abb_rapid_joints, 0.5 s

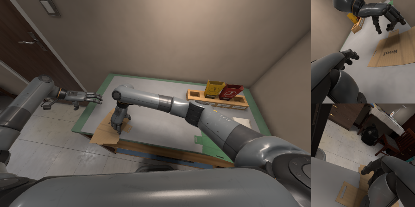R joints 56 5 -63 78 88 -82 -73, 393 176 51, 0 0 -100, -83 56 0, 65, tips 17 -5 124, 28 98 125, 6 54 103, -14 55 106. L joints 18 63 -13 78 110 -80 -81, 521 409 77, 4 -15 -99, -22 96 -16, 96, tips 17 37 106, 32 -130 107, 6 -131 107, -21 -131 104. Torso joints 666. Base. Camera 123 -3 631, 59 -2 -81, -4 -100 0
T_ROB_R: MoveAbsJ [56.3,5.3,-63.5,77.8,87.6,-81.9,-73.0], vmax, fine, tool0;
T_ROB_R: g_MoveTo 64.7;
T_ROB_R: Set_thumb [16.8,-5.0,123.6];
T_ROB_R: Set_index [28.3,98.3,125.5];
T_ROB_R: Set_middle [5.6,54.0,102.5];
T_ROB_R: Set_ring [-13.6,54.6,105.9];
T_ROB_L: MoveAbsJ [17.9,63.2,-13.4,77.6,110.0,-80.5,-81.4], vmax, fine, tool0;
T_ROB_L: g_MoveTo 96.0;
T_ROB_L: Set_thumb [17.0,36.5,106.5];
T_ROB_L: Set_index [31.8,-129.6,106.5];
T_ROB_L: Set_middle [5.6,-131.4,107.3];
T_ROB_L: Set_ring [-20.5,-130.8,104.1];
Set_torso [665.5];
Set_base [0.0,0.0,0.0];

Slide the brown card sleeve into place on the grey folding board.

T_ROB_R: g_MoveTo 70.4;
T_ROB_R: Set_thumb [16.8,-12.7,121.9];
T_ROB_R: Set_index [29.3,105.3,123.5];
T_ROB_R: Set_middle [5.6,44.2,74.7];
T_ROB_R: Set_ring [-13.0,40.7,67.2];
T_ROB_L: Set_thumb [17.1,37.0,105.9];
T_ROB_L: Set_index [31.8,-130.3,106.3];
T_ROB_L: Set_middle [5.6,-131.4,107.2];
T_ROB_L: Set_ring [-20.4,-130.8,104.1];
